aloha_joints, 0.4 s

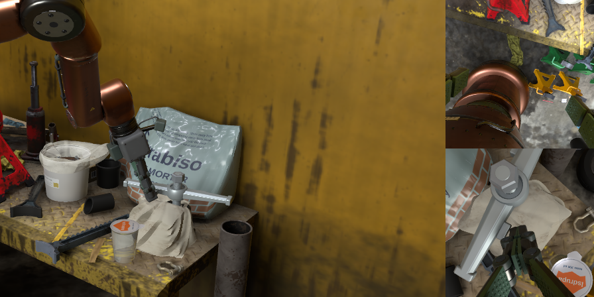R joints -50 127 31 114 63 -38 95, 639 -521 582, 31 -20 -93, -51 -86 1, 0. L joints 115 31 -49 125 113 -106 125, 425 -77 867, 0 0 -100, 0 -100 0, 138. Torso joints 113. Camera -392 -1272 1189, 82 45 -35, 50 -86 8
[2.013, 0.533, -0.849, 2.177, 1.978, -1.852, 2.174, 1.00, -0.876, 2.224, 0.546, 1.982, 1.097, -0.666, 1.654, 0.00, 0.113]

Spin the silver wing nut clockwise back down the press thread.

[2.012, 0.532, -0.850, 2.178, 1.976, -1.851, 2.175, 1.00, -1.058, 2.540, 0.712, 1.498, 1.613, -0.582, 1.273, 0.00, 0.114]
